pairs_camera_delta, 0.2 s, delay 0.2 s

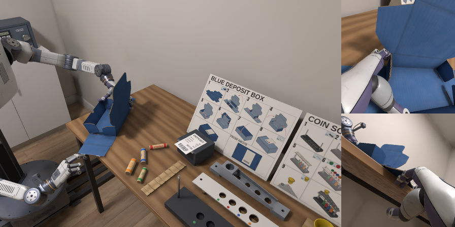R -396 228 1110, 74 -9 67, 25 -89 -39, 56, tips 15 11 125, 24 82 126, 6 83 125, -10 40 66, -21 39 59. L -299 -46 1308, -12 95 -28, -99 -14 -5, 96, tips 15 37 105, 21 -129 107, 4 -131 108, -13 -131 105, -31 -125 83. Base. Camera 1553, 0 -81 -58

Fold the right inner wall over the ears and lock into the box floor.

R: position x=+2 y=-55 z=-37 rotation rx=-9.5 ry=-12.5 rz=+2.8 grip=+1 thumb thumb_x=+0 thumb_y=+0 thumb_z=+0 index index_x=+0 index_y=+0 index_z=+0 middle middle_x=+0 middle_y=+0 middle_z=+0 ring ring_x=+0 ring_y=-1 ring_z=-1 little little_x=+0 little_y=+0 little_z=+0 | L: position x=+0 y=+0 z=+0 rotation rx=+0.0 ry=+0.1 rz=+0.0 thumb thumb_x=-1 thumb_y=-2 thumb_z=+1 index index_x=+0 index_y=+1 index_z=+0 middle middle_x=+0 middle_y=+0 middle_z=+0 ring ring_x=+0 ring_y=+0 ring_z=+0 little little_x=+0 little_y=+0 little_z=+0 | base forward=+0 left=+0 turn_left=+0.0
